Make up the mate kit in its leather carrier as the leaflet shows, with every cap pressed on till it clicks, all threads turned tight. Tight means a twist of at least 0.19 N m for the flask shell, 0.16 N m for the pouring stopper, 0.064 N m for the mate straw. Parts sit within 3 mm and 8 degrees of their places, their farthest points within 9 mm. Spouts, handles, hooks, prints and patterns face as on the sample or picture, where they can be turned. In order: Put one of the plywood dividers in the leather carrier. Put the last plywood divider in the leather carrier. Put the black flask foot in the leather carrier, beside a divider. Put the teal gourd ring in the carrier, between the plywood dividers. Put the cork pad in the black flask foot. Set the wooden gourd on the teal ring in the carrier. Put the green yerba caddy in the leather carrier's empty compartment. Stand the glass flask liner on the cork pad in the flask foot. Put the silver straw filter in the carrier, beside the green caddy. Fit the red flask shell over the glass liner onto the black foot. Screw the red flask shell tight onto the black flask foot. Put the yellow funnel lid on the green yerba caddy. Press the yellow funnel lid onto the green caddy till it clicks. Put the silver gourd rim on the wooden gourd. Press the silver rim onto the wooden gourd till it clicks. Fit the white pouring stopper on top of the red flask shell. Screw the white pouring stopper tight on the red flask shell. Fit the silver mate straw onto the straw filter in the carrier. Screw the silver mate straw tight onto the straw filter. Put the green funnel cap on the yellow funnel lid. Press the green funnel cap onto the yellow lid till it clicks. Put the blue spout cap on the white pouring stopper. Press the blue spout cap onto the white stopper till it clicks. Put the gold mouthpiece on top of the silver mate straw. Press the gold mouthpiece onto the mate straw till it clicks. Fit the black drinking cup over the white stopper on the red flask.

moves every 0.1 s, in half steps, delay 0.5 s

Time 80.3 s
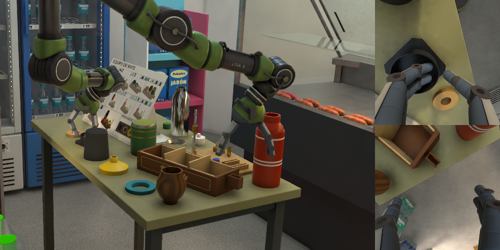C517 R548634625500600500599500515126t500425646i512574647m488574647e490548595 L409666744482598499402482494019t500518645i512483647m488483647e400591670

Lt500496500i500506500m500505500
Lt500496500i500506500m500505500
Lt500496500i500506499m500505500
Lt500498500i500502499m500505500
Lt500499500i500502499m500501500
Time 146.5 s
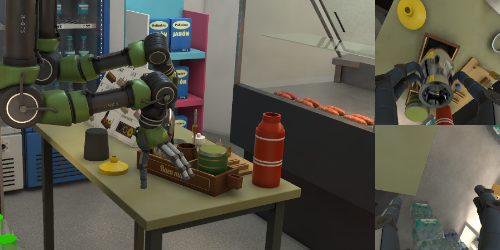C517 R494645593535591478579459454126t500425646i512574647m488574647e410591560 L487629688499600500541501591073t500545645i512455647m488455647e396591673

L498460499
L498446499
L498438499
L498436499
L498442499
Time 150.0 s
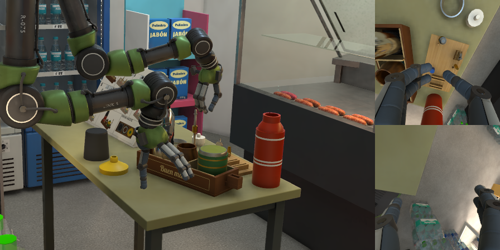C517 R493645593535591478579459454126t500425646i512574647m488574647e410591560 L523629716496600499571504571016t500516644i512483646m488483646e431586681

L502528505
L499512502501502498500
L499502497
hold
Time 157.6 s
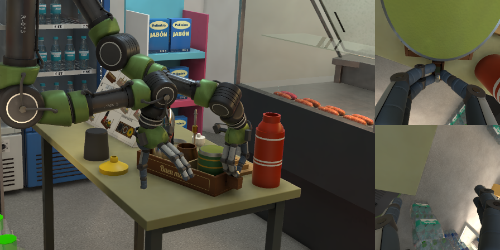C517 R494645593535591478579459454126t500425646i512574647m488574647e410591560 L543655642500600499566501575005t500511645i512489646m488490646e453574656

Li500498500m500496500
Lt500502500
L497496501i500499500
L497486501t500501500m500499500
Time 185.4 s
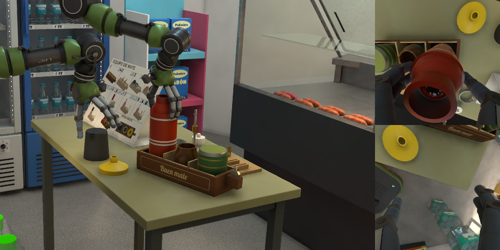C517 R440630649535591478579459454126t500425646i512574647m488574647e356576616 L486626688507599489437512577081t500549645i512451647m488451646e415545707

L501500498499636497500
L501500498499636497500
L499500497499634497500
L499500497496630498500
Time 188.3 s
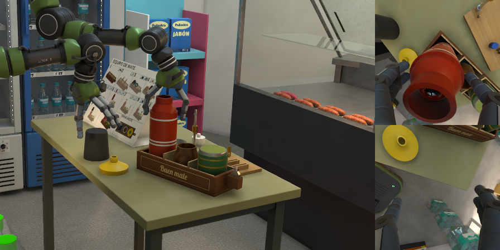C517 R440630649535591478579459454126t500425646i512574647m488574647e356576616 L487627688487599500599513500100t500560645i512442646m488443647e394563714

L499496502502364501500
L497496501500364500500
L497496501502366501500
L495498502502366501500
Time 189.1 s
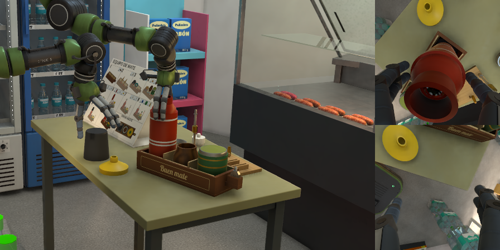C517 R440631649535591478579459454126t500425646i512574647m488574647e356576616 L487626687499599487508513599100t500560645i512442646m488443647e405554708

L497496501499366502500
L495498502499364502500
L497496501499364502500
L496498500499364502500
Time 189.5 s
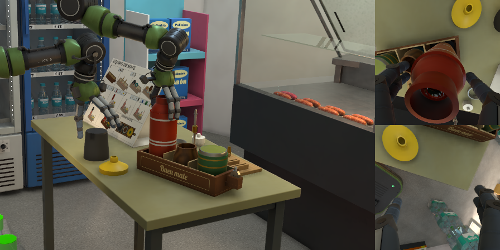C517 R440631649535591478579459454126t500425646i512574647m488574647e356576616 L487627687508599490435513575100t500560645i512442646m488443647e414546706

L497496501499366502500
L496498500499366502500
L498498499500366500500
L498498499500366500500
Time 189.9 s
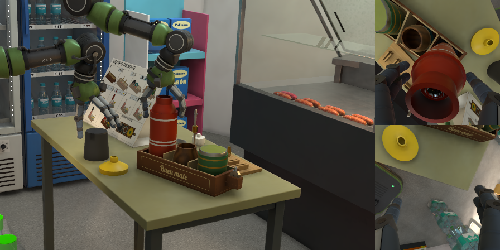C517 R440631649535591478579459454126t500425646i512574647m488574647e356576616 L487626687513599499401513506100t500560645i512442646m488443647e417542709

L497498501498366499500
L497498501498366499500
L497498501498366499500
L500498500500366500500
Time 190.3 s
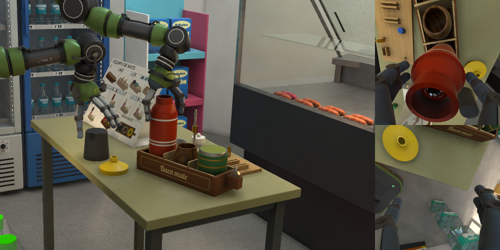C517 R440630649535591478579459454126t500425646i512574647m488574647e356576616 L487626687509599509426512434100t500560645i512442646m488443647e413548713

L500498500500366500500
L500498500500366500500
L500498500499378497500
L498498499499402497500
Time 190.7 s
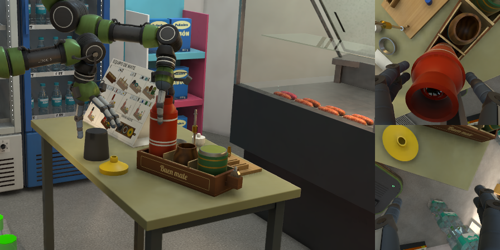C517 R440630649535591478579459454126t500425646i512574647m488574647e356576616 L487626688500599513495513401100t500560645i512442646m488443647e405556716

L498498499499434497500
hold
L497498501500486500500
L497498501
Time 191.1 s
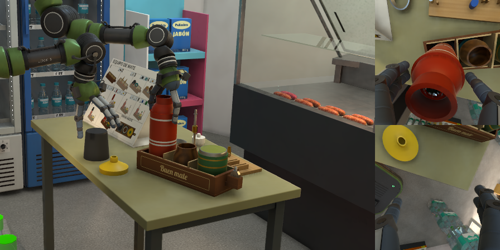C517 R440630649535591478579459454126t500425646i512574647m488574647e356576616 L487626688490599509567513427100t500560645i512442646m488443647e397561717

hold
hold
L497500501t500494500i500505500m500503499
Li500506500m500504499
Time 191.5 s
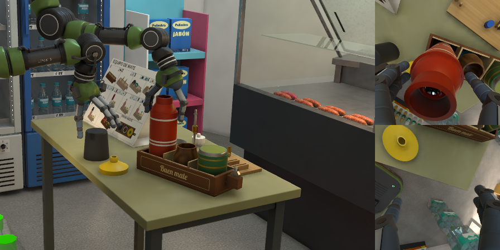C517 R440630649535591478579459454126t500425646i512574647m488574647e356576616 L487626687489599505589512456100t500560645i512442646m488443647e394563716

Lt500494500i500506500m500505500
L497500501t500494500i500506500m500506500
Lt500494500i500506500m500506500
Lt500494500i500506500m500506500
Lt500493501
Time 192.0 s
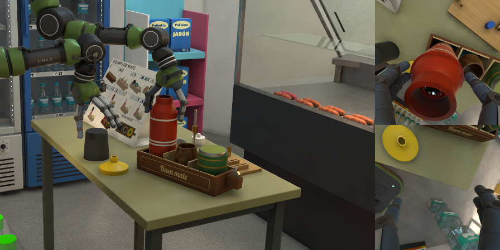C517 R440630649535591478579459454126t500425646i512574647m488574647e356576616 L487626687489599505590512458095t500557645i512445646m488444646e394563716

Lt500482499i500513500m500513500
Lt500472497i500521499m500521499
L497498501500504500500t500470496i500524499m500524499
L496498500500524500500t500469495i500526498m500525498
L496498500500550500500m500525498
L496498500500586500500
L496500500500612500500
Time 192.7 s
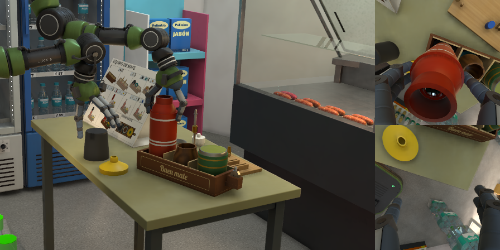C517 R440631649535591478579459454126t500425646i512574647m488574647e356576616 L487626688489599505590512458082t500549645i512451646m488450646e394563716

L496500500500628500500
L496500500500632500500
L496500500500634500500
L495500502500636500500
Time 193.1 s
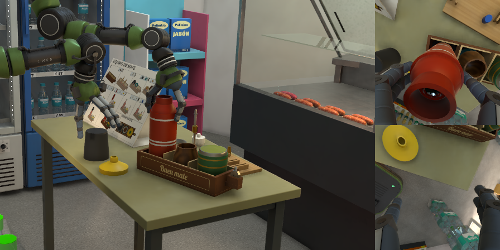C517 R440631649535591478579459454126t500425646i512574647m488574647e356576616 L487626687490599507581512443081t500549645i512451646m488451646e394563716

L495500502500636500500
L495500502501636503500
L496500504502634501500
L496500504502634501500
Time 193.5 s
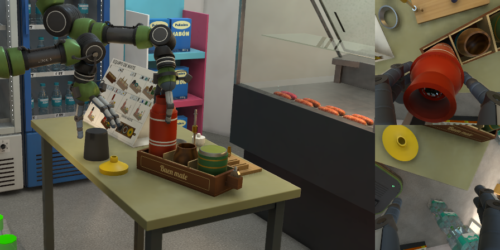C517 R440630649535591478579459454126t500425646i512574647m488574647e356576616 L487627687498599512522512403081t500549645i512451646m488451646e399560717

L496500504502634501500
L497500505502636501500
L497500505502636501500
L499500506503636499500
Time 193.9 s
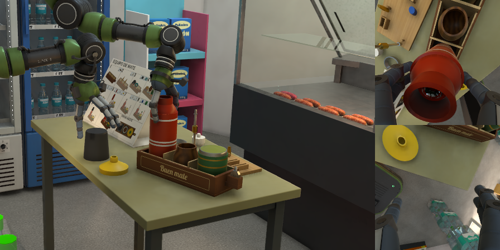C517 R440630649535591478579459454126t500425646i512574647m488574647e356576616 L487627687507599510446512417081t500549645i512451646m488451646e408554716

L499500506503636499500
L500500504503636499500
L500500504501636498500
L503500504502634496500
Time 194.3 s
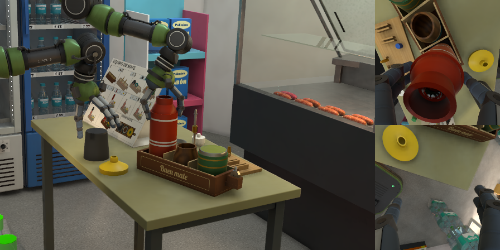C517 R440630649535591478579459454126t500425646i512574647m488574647e356576616 L486627687512599501403512480081t500549645i512451646m488451646e416545712

L503500504502636496500
L504500502502636496500
L504500502502636496500
L502500501500636496500
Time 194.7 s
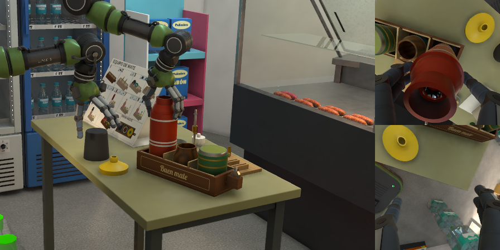C517 R440630649535591478579459454126t500425646i512574647m488574647e356576616 L486627688509599492418512556081t500549645i512451646m488451646e418542707

L503500499500636496500
L503500499499636497500
L501500498499636497500
L501500498499636497500
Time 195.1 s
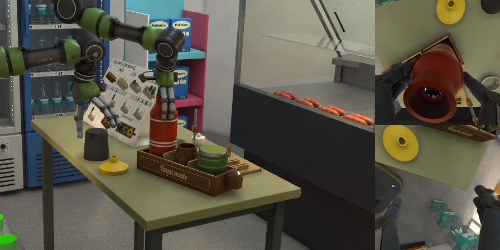C517 R440630649535591478579459454126t500425646i512574647m488574647e356576616 L486627688501599488482512598081t500549645i512451646m488451646e411548706

L499500497497636496500
L500500496497630496500
L501500498496610498500
L501498498498584499500
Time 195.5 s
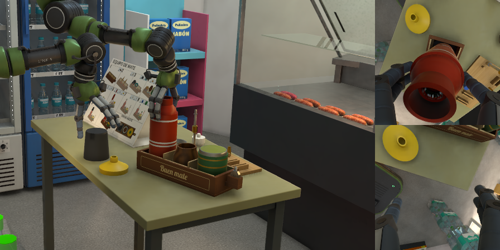C517 R440630649535591478579459454126t500425646i512574647m488574647e356576616 L487627688493599490549513586081t500549645i512451646m488451646e402557709

L500498500498550499500
L499498497
hold
L498498499
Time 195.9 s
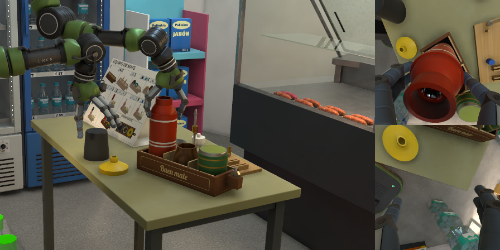C517 R440630649535591478579459454126t500425646i512574647m488574647e356576616 L487627688487599499598513517081t500549645i512451646m488451646e395562713

hold
hold
Lt500484499i500513500m500513500
Lt500499500i500500501m500500501
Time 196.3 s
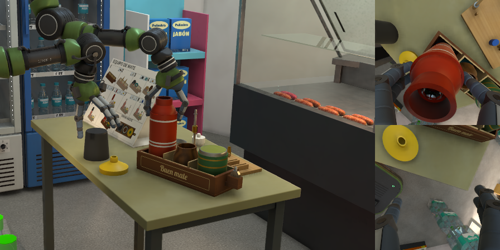C517 R440630649535591478579459454126t500425646i512574647m488574647e356576616 L487627688488599502599512488081t500549645i512451646m488451646e394563715

Lt500501500i500499500m500499500
Lt500503500i500498500m500498500
Lt500503500i500497500m500497500
Lt500508500i500493500m500493500
Lt500508501i500492500m500493500
Lt500505501i500496500m500496500
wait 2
L497498501500488500500
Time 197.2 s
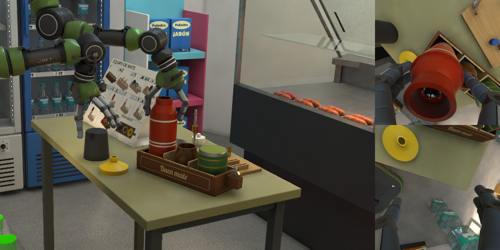C517 R440630649535591478579459454126t500425646i512574647m488574647e356576616 L487627688488599501598512488087t500552645i512448647m488448647e394563715

L497498501500464500500
L497498501500430500500
L496500503500398500500
L496500503500376500500
L498498504502366501500
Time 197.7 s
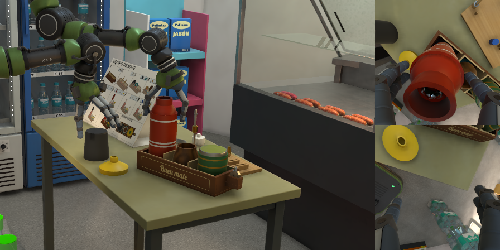C517 R440630649535591478579459454126t500425646i512574647m488574647e356576616 L487627687488599501598512488101t500560646i512442647m488442647e394563715

L499496502502362501500
L499498502502362501500
L497498501503362499500
L497498501503362499500
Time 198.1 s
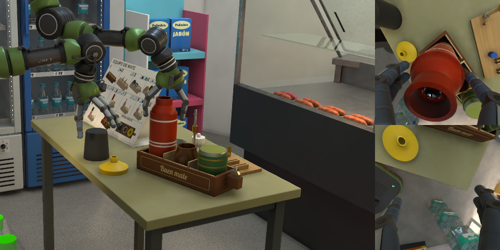C517 R440630649535591478579459454126t500425646i512574647m488574647e356576616 L487627688487599497597513521101t500560646i512442647m488442647e395562713

L495496502502362501500
L496496503500362500500
L496496503500362500500
L496498500500362500500
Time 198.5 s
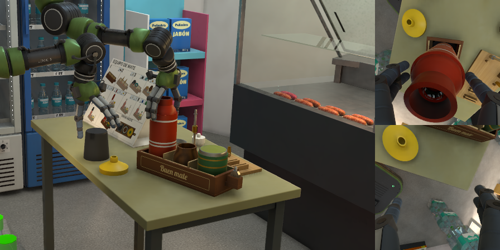C517 R440630649535591478579459454126t500425646i512574647m488574647e356576616 L487627688493599489552513584101t500560646i512442647m488442647e401557709

L496498500499362502500
L495498502499362502500
L495496502501374503500
L495496502501398503500
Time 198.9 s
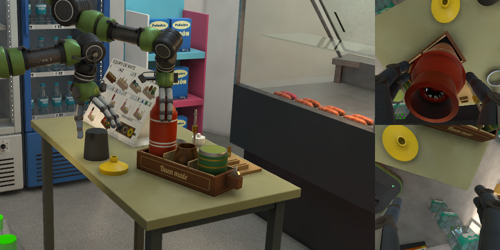C517 R440631649535591478579459454126t500425646i512574647m488574647e356576616 L487627688502599488484513598101t500560646i512442647m488442647e410549706

L496496503499432502500
L496498503500464500500
hold
L497498501
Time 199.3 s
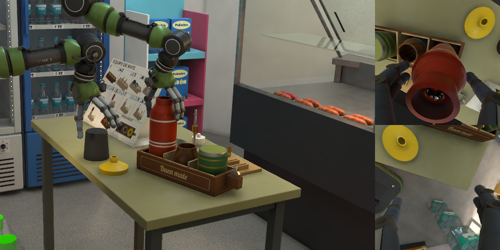C517 R440631649535591478579459454126t500425646i512574647m488574647e356576616 L487627687511599494413513547101t500560646i512442647m488442647e417542707

hold
hold
Lt500495500i500505500m500505500
L497500501
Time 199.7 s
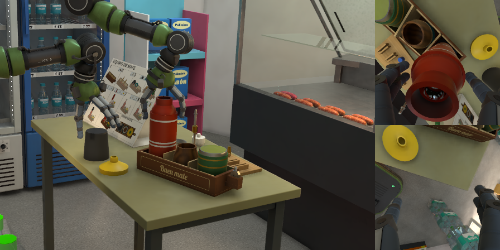C517 R440630649535591478579459454126t500425646i512574647m488574647e356576616 L486627688512599500401512501101t500560646i512442647m488442647e418542710

Lt500495500i500505500
Lt500495500i500505500m500505500
Lt500495500i500505500m500505500
Lt500499500i500505500m500505500
Lt500501500i500505500m500505500
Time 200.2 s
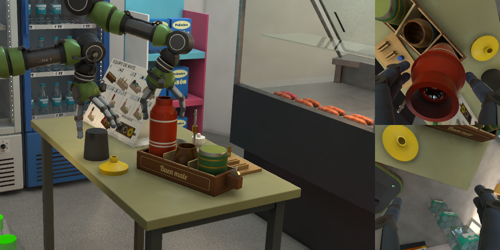C517 R440631649535591478579459454126t500425646i512574647m488574647e356576616 L486627688512599500401512500096t500557646i512444647m488444647e418542710

Li500501500m500505500
Lt500494500i500503500m500503500
L495498502500504500500t500481500i500511500m500510500
L495498502500522500500t500471498i500520499m500519499
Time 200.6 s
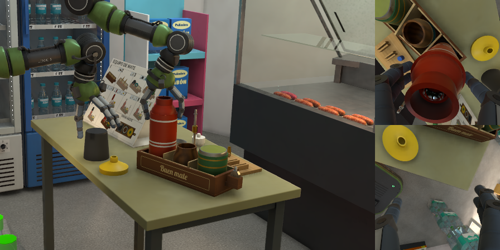C517 R440630649535591478579459454126t500425646i512574647m488574647e356576616 L486628688512599500401512500086t500553645i512450647m488450647e418542709

L496498503500546500500t500470496i500523498m500522498
L499498502498576499500t500470496i500525498m500524498
L499498502498598499500
L499498502501612498500
L499498502501618498500
L501498503501620498500
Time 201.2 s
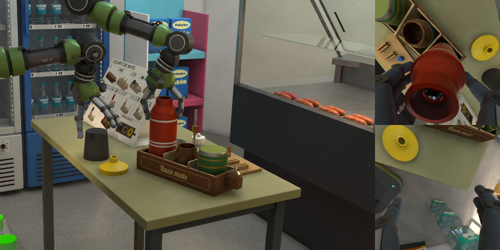C517 R440630649535591478579459454126t500425646i512574647m488574647e356576616 L486628688512599500401512503081t500550646i512452647m488452647e418542709

L501498503501618498500
L498498504501600498500
L499498502501574498500
L497498501500544500500
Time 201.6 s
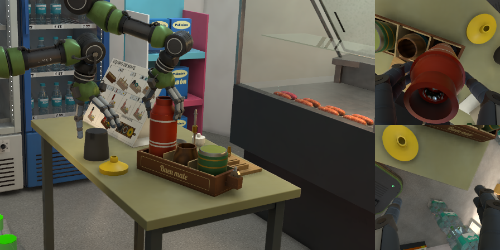C517 R440630649535591478579459454126t500425646i512574647m488574647e356576616 L486628688510599493415512551081t500550645i512452647m488452647e418541707

hold
hold
hold
hold
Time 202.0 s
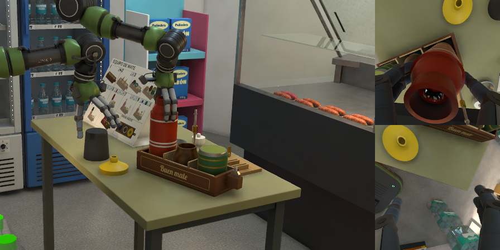C517 R440630649535591478579459454126t500425646i512574647m488574647e356576616 L487628688504599489466512593081t500550645i512452647m488452647e412547706

L499496502499528497500
L499498502498550499500
L499498502500550500500
hold
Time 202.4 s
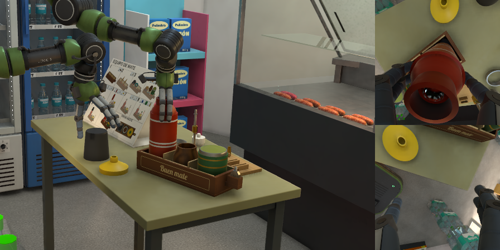C517 R440631649535591478579459454126t500425646i512574647m488574647e356576616 L487628688501599488485512598081t500550645i512452647m488452647e410550706

hold
hold
hold
hold
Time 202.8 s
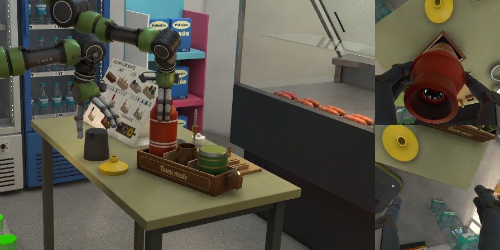C517 R440631649535591478579459454126t500425646i512574647m488574647e356576616 L487628688499599488501512599081t500550645i512452647m488452647e408551707

L497498501499516497500
L497498501499526497500
L497498501500526500500
L499496502500516500500
hold
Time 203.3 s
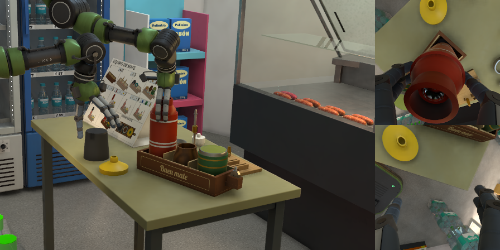C517 R440631649535591478579459454126t500425646i512574647m488574647e356576616 L487628688498599488508512599081t500550645i512452647m488452647e407552707

hold
hold
L497498501500516500500
L497498501500526500500
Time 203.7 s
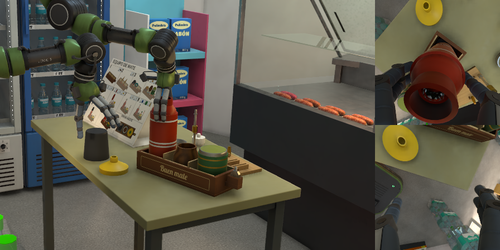C517 R440630649535591478579459454126t500425646i512574647m488574647e356576616 L487628688497599488519512597081t500550645i512452647m488452647e405554707

L497498501500526500500
hold
hold
hold
Lt500477498i500519499m500518499
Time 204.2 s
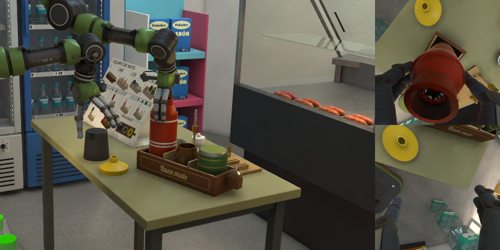C517 R440630649535591478579459454126t500425646i512574647m488574647e356576616 L487628688497599488521512597081t500550645i512452647m488452647e405554708

Lt500492500i500507500m500506500
Lt500501500i500499500m500499500
Lt500502500i500498500m500498500
L497498501t500503500i500497500m500497500
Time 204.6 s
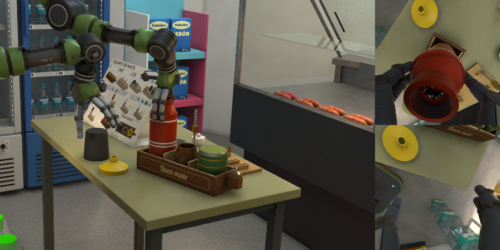C517 R440631649535591478579459454126t500425646i512574647m488574647e356576616 L487628688496599489528512595081t500550645i512452647m488452647e404554708

Lt500504500i500496500m500497500
Lt500510500i500491500m500490500
Lt500508500m500491500
Lm500494500
Lt500501500
